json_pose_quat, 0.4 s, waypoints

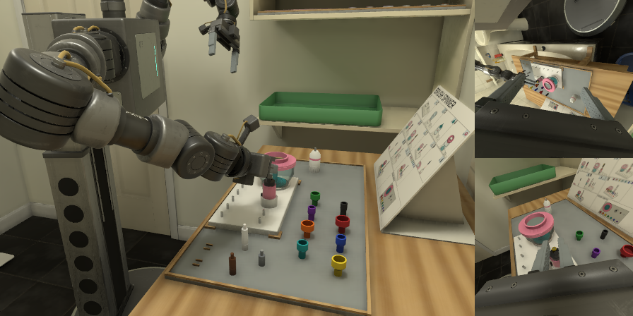R 464 -281 123, 53 74 -41, 82 -56 5, 17. L 339 135 331, -6 -59 -80, 51 67 -53, 110. Base. Camera 420 -1072 440, -3 94 -35, 100 3 -2
{"right": {"position": [0.464, -0.281, 0.123], "rotation": [0.232, -0.736, -0.405, -0.489], "gripper": 0.017}, "left": {"position": [0.339, 0.135, 0.331], "rotation": [0.058, 0.262, 0.912, -0.309], "gripper": 0.110}, "base": [0.000, 0.000, 0.000]}

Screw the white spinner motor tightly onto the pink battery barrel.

{"right": {"position": [0.511, -0.203, 0.148], "rotation": [0.106, -0.706, -0.586, -0.384], "gripper": 0.054}, "left": {"position": [0.340, 0.136, 0.331]}, "base": [0.000, 0.000, 0.001]}
